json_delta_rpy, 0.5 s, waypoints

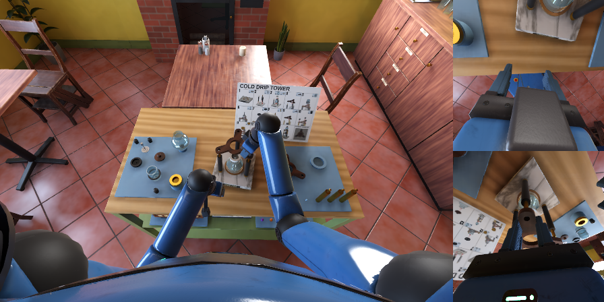R 546 -58 230, 16 21 -97, -79 61 0, 31. L 397 72 151, 24 -10 -97, -16 -98 6, 67. Base. Head 3 57. Camera 100 4 917, 54 3 -84, 5 -100 0

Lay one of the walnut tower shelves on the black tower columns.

{"right": {"position": {"x": -0.6, "y": -1.0, "z": -10.6}, "rotation": {"roll": 0.1, "pitch": -0.5, "yaw": -0.5}, "grip": 0.00}, "left": {"position": {"x": -0.1, "y": -0.3, "z": 0.1}}, "base": {"forward": 0.0, "left": -0.1, "turn_left": 0.0}, "head": {"pan": -0.1, "tilt": 0.0}}
